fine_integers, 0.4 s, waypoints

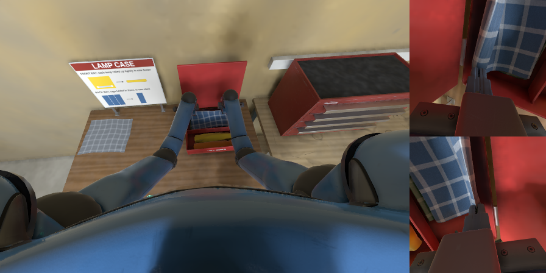R 652 -186 102, 36 0 -93, 93 -1 36, 2. L 655 22 102, 36 -1 -93, -93 1 -36, 2. Base. Head -6 63. Camera 93 -6 834, 45 -5 -89, -10 -99 0
65164,-18589,10189,20314,20053,3768,223,65489,2211,10209,-20086,20326,-3822,162,0,0,0,-1016,10978

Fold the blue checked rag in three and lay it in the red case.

63209,-18836,9116,21212,21131,2151,116,63129,1933,9047,-21207,21140,-2096,126,14,0,0,-1023,10976
